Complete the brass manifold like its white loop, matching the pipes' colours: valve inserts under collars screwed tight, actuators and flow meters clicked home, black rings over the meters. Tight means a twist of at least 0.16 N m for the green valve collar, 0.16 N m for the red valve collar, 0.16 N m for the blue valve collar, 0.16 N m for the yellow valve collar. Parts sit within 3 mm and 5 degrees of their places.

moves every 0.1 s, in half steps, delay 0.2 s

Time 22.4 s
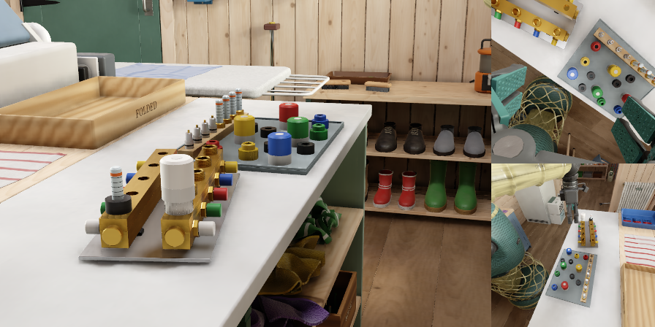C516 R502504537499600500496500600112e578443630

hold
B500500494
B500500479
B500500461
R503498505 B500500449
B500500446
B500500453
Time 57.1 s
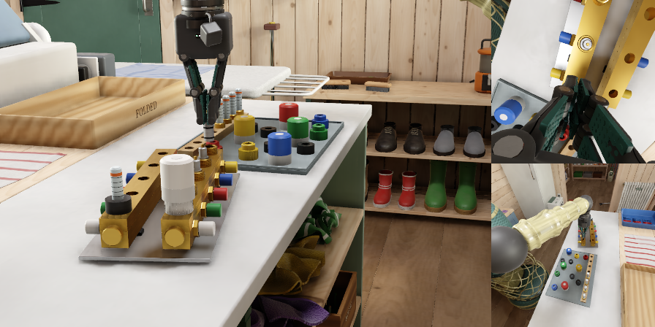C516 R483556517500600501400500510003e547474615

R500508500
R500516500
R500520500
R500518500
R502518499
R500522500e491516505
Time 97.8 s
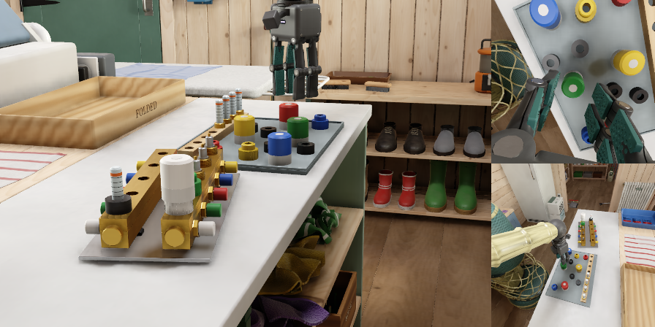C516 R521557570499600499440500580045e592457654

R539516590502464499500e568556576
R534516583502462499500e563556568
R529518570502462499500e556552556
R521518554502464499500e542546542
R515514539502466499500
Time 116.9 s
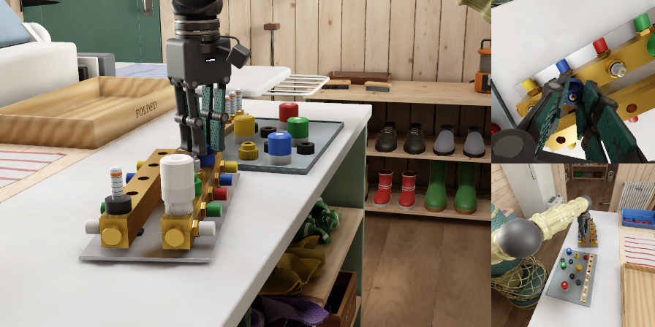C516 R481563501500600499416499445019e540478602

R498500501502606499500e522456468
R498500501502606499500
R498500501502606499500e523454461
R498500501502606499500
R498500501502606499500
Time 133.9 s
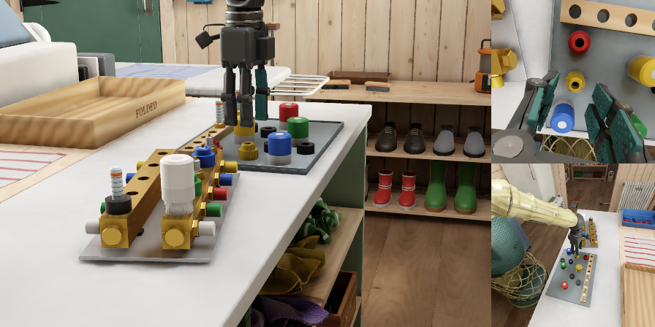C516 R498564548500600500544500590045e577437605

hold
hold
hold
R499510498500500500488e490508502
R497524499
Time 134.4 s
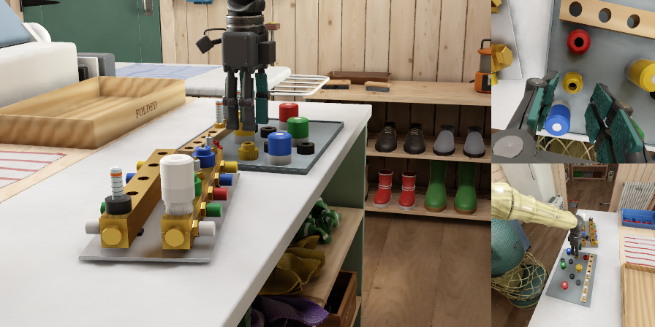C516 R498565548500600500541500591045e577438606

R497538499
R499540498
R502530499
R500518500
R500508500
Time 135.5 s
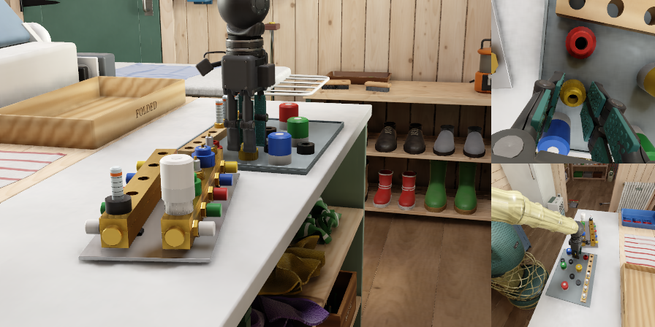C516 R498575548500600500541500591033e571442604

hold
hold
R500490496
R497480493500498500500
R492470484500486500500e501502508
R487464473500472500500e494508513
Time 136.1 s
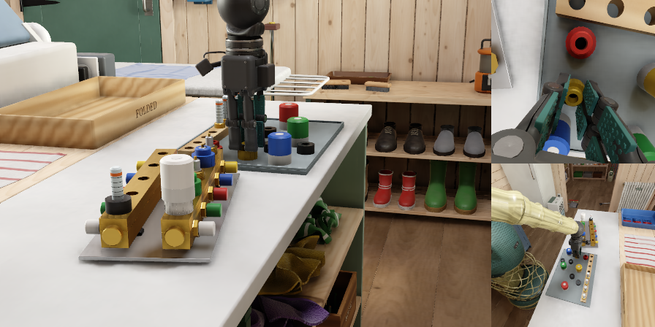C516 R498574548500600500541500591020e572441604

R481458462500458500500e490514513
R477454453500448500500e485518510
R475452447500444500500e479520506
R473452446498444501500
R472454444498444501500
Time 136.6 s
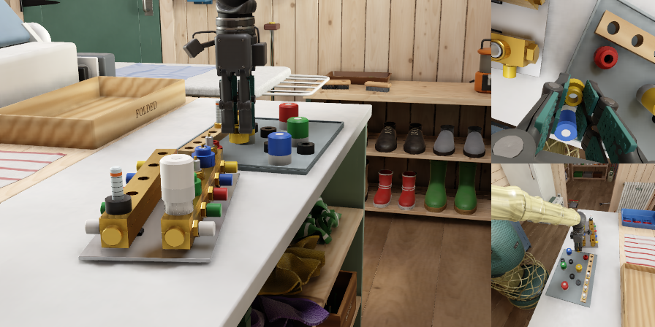C516 R494564540500600500512500599020e570444607

R472458444500444500500
R475466447500446500500e469526491
R477476451498446501500e467530493
R480490460498444501500e468532495
R485502467500444500500e469534497
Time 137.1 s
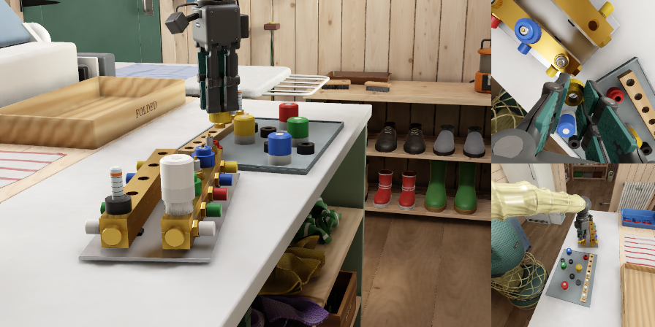C516 R486552525500600501461499592020e563449605

R489512478500444500500e472534506
R496516489498448501500e477530513
R499514496498462501500e484522515
R499508498498478501500
R499504498500490500500
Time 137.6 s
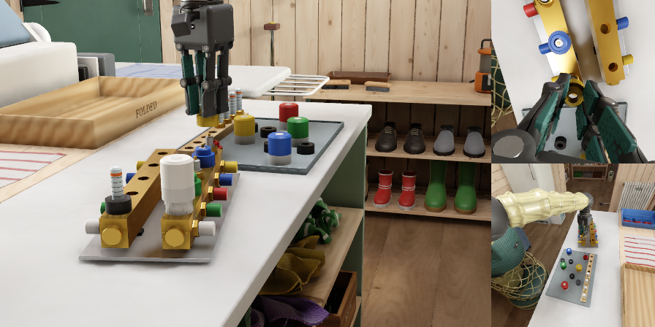C516 R483553518500600500420500560020e555458605

hold
hold
hold
R503504501
R504508500
R504512500
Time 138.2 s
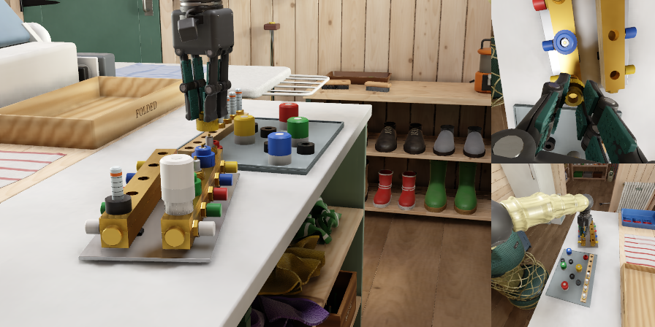C516 R482554517500600500414500551020e554460606

R502516499
R500520500
R500522500
R500520500
R500518500
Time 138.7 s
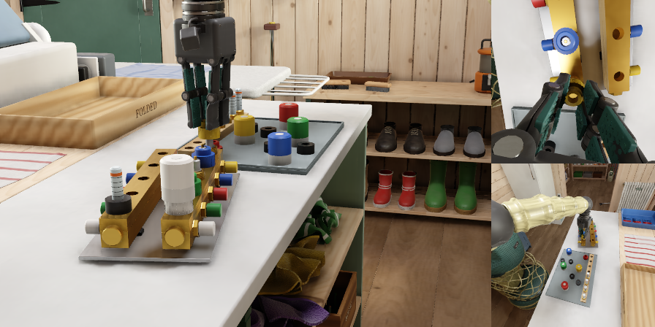C516 R483558518500600500414500551020e553461606

R499516498
R500518500500502500500
R500512500500516500500e499500496
R501502502500536500500e507488491
R501502502502566499500
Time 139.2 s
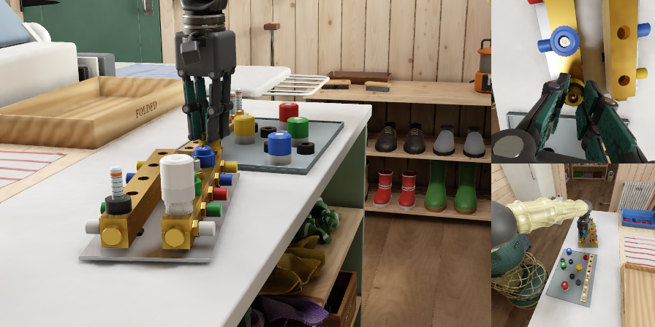C516 R483563517500600500414500552020e552462605

R501502502502594499500e522458457
R501502502502608499500
R501502502502612499500e528454440
R501502502504612499500
R501502502504610499500e529458431
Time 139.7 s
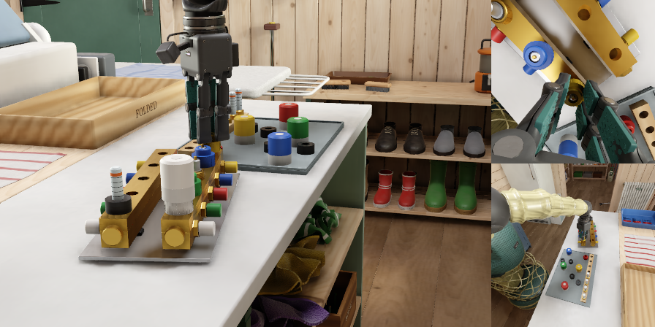C516 R483563517500600499465501594020e556454597

R501502502502610499500
R501502502502612499500
R501502502504612499500e531466415
R500502500504612499500
R500502500503610497500
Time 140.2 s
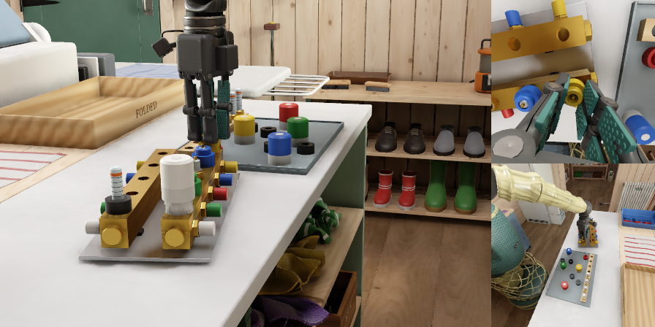C516 R483563517499600499563501578020e564443579

R500502500504606499500e529482409
R498500501504588499500
R498500501502562499500
R498500501502534499500
hold
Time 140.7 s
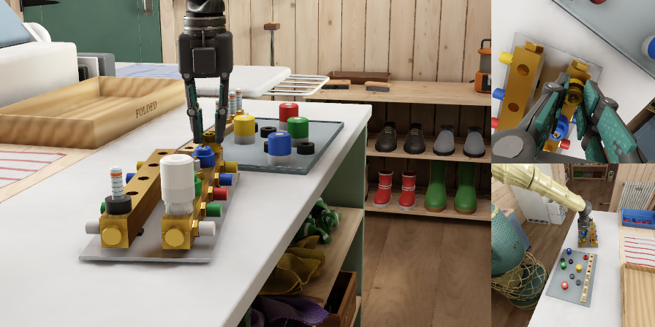C516 R483563517500600499600500492020e572437559

hold
R498500501500498500510
R498500501500498500507
hold
hold
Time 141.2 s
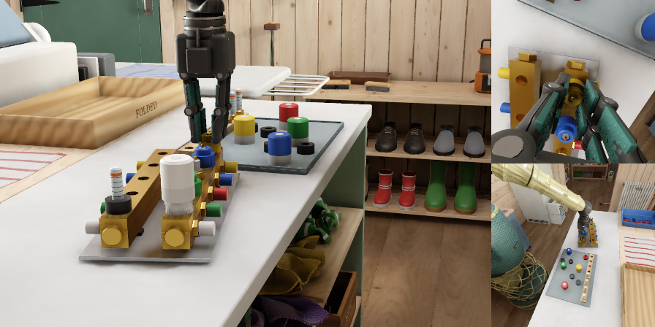C516 R483563517500600500597500477020e574436555

R500500500502498499500
R500498500500484500500
R502496499500464500500
R500496500500432500500e483506556
R500498500500404500500
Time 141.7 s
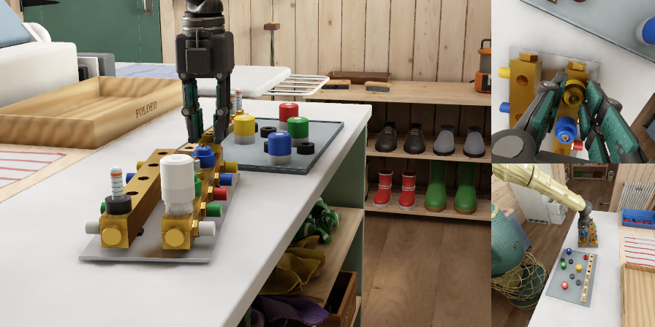C516 R483563517500600500598500482027e573436555

R500500500498392501500e468520588
R502500499498390501500
R500500500498390501500e466532584
R500500500500390500500
R500500500500388500500e466542578
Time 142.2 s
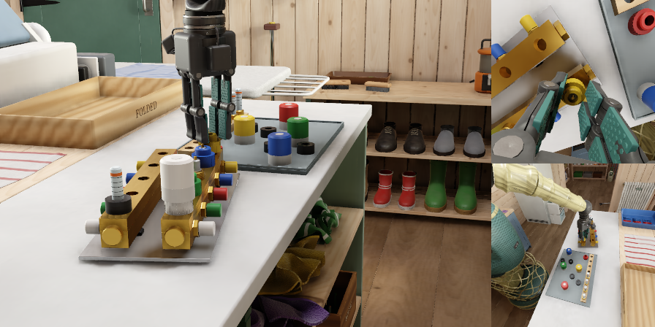C516 R483562518500600500578500562027e566440574

R502500499500388500500
R500500500498390501500
R499500498498390501500e469550564
R501500497500390500500
R500500500500390500500e471552552
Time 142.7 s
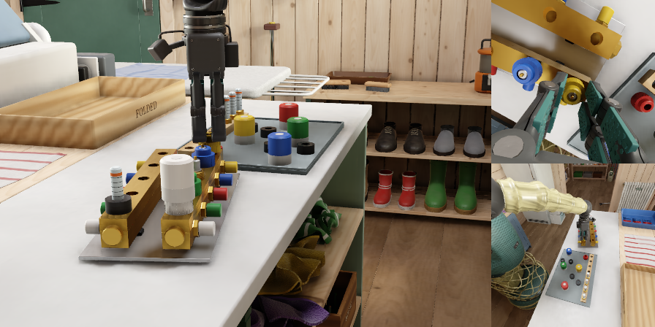C516 R483562518500600500485500599027e558451594

R502500499500388500500
R500500500498390501500e474552544
R502500499497390499500
R500500500500388500500e478552537
R500502500500388500500
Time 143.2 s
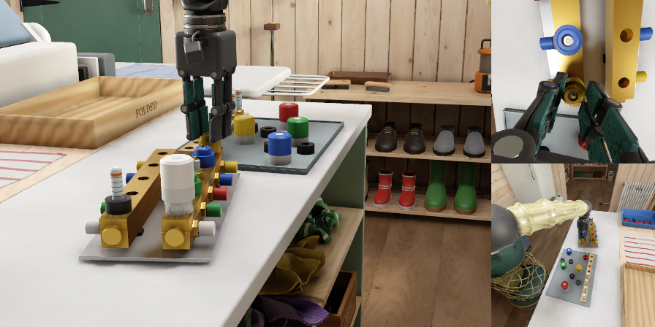C516 R483562517499600500407499537027e551465608

R500502500498392501500e481546529
R502500499498404501500
R502500499500422500500e487532516
R501500497500454500500
hold
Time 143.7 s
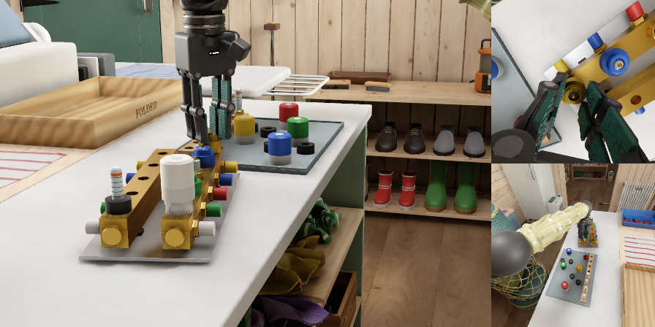C516 R483562518500600500419500442027e545477616

R500500500500498500500
R500498500500500500473
hold
hold
hold
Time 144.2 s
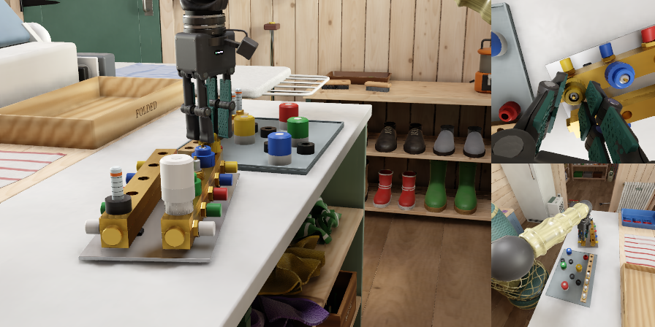C516 R483562518500600500432500426026e544480617

R502500499500506500500
R502500499500532500500
R502500499502562499500e510476487
R502500499502588499500
R502500499502604499500e516458475
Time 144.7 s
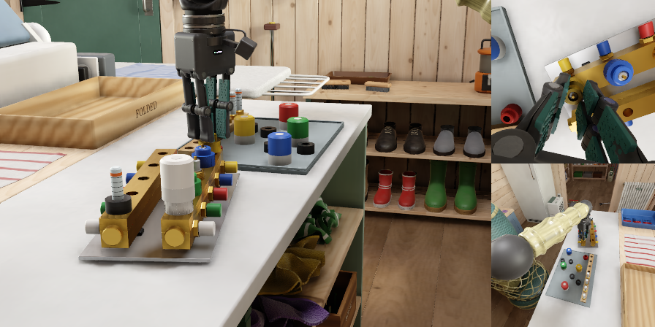C516 R483562517500600500425500434020e545478617

R502500499502610499500
R500500500502610499500e519454467
R500500500501610497500
R500500500501608497500e521452460
R500500500503608497500
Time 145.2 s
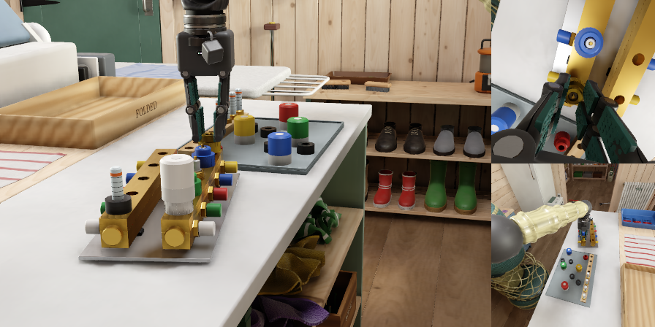C516 R483562518499600500402499521020e550467610

R500500500501610497500e524452450
R500500500502610499500e525454449
R500500500502608499500
R498500501502608499500e529456437
R498500501504610499500
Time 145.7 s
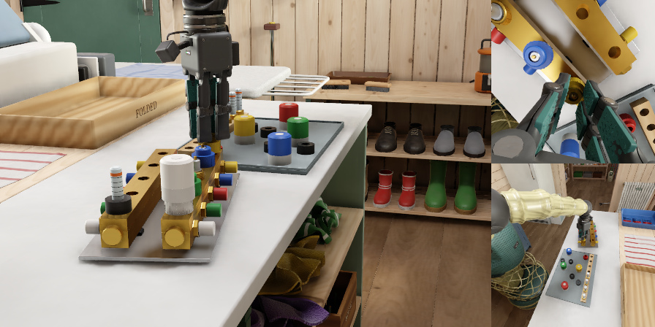C516 R483562517500600499467500594020e556454598

R498500501504610499500e530460428
R498500501504610499500
R498500501504608500500
R499500503504610500500e533468414
R499500503504608499500
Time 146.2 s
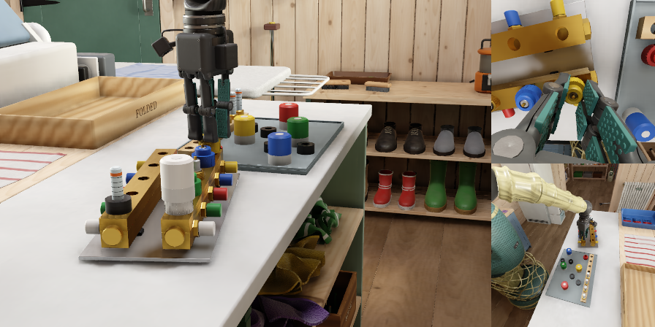C516 R483562517500600499564501577020e564443581

R499500503504606499500
R499500503504586499500e526486423
R499500503504562499500
R499500503502534499500
hold
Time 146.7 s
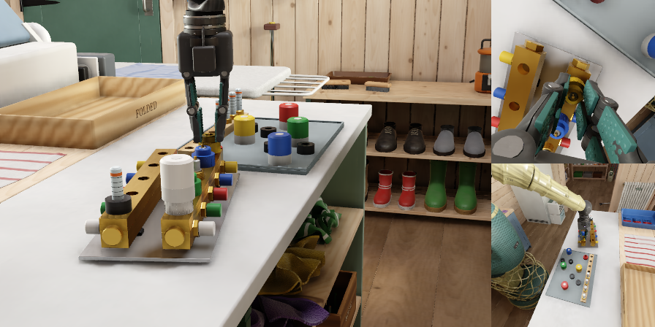C516 R483562517500600499600500492020e572437560

hold
R499500503502498499510
R499500503502498499507
hold
hold
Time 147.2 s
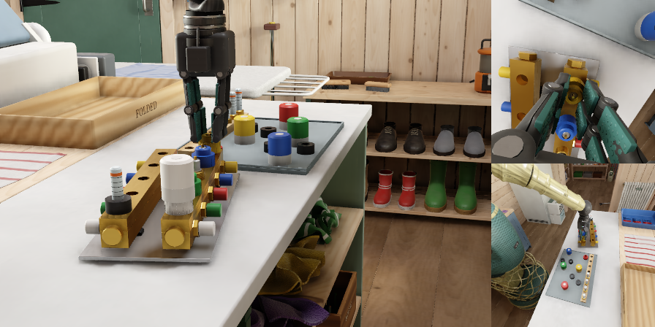C516 R483562517500600499597500477022e573436556

R500500500500496500500
R500500500500484500500
R500502500500466500500
R501502497500432500500e479510555
R501500497500404500500
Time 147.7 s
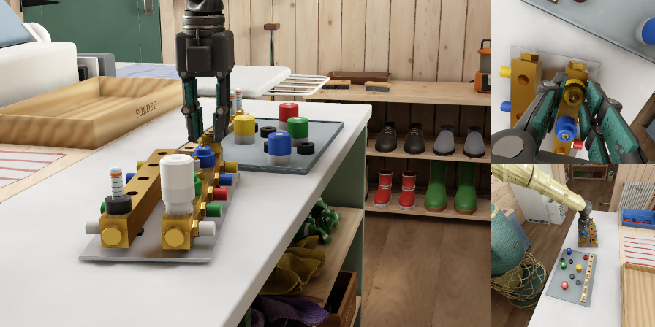C516 R483562518500600500598500482027e573436557

R501498502498392501500e468522588
R500500500498390501500
R500500500498390501500e466532584
R502500499500388500500
R500500500500388500500e467542575
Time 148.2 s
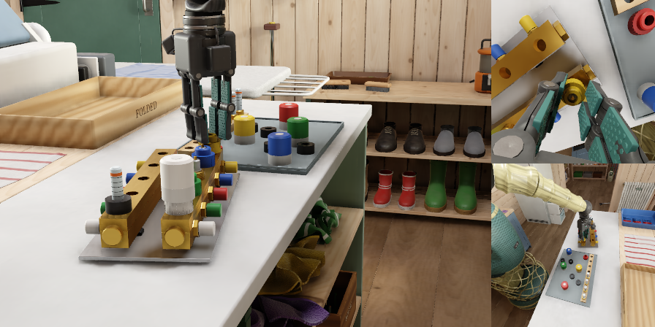C516 R483562518500600500578500562027e566441575

R502500499500390500500
R500500500498390501500e468548568
R502500499498390501500
R500500500500390500500e470552557
R499500498500390500500
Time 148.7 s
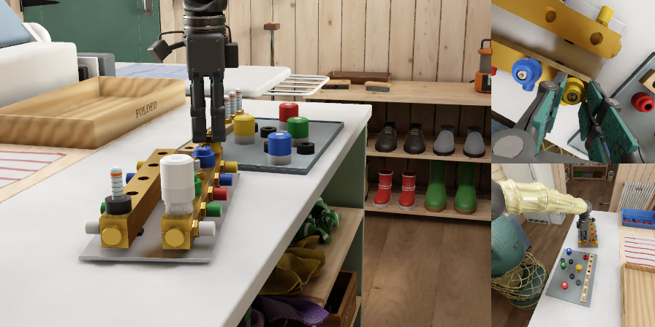C516 R483562518500600500486500599027e557452595

R499500498500388500500
R502500499498388501500e474552544
R502500499497390499500
R501502502500390500500e477552535
R500502500500388500500
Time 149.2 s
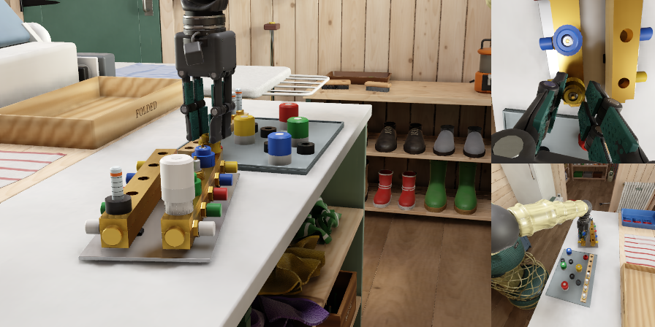C516 R483562517499600500407499537027e550466608

R501500497498390501500e482546526
R499498498498404501500
R500500500500422500500e488532518
R502500499500454500500
hold
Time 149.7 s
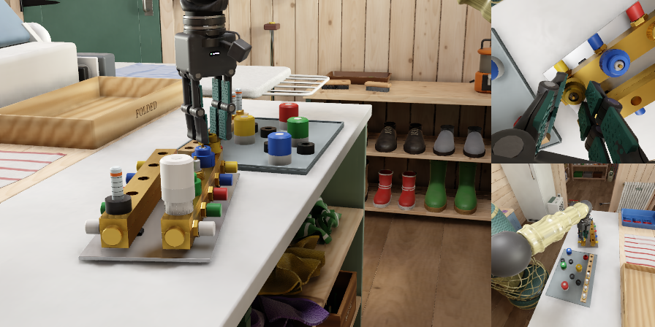C516 R483562518500600500419500442027e545478616

hold
R499500498500500500473
hold
R500500500
hold
